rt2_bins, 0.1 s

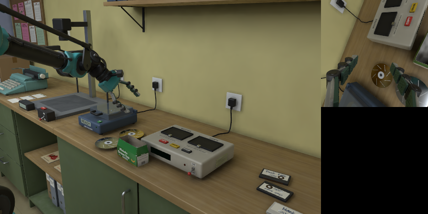R 576 517 199, 64 21 -74, -45 -68 -58, 84. Camera 674 -673 555, 2 95 -30, 100 -2 0

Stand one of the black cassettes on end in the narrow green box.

0 148 117 129 123 128 125 71
